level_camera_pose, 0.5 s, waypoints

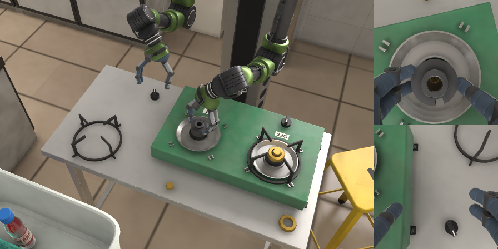R -109 1039 1003, -13 91 -40, -96 0 29, 87, tips 0 -53 145, 12 52 147, -12 52 147. L 56 1076 836, -21 94 -25, -75 1 66, 50, tips 0 33 145, 12 -34 147, -12 -34 147. Base. Camera 1211, 1 79 61, 100 -1 0
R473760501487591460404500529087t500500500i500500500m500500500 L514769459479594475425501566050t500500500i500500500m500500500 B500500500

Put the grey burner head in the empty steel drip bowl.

R473760501487591460404500529088t500499500i500501500m500501500 L514772459479594475425501566035t500483496i500515497m500515497
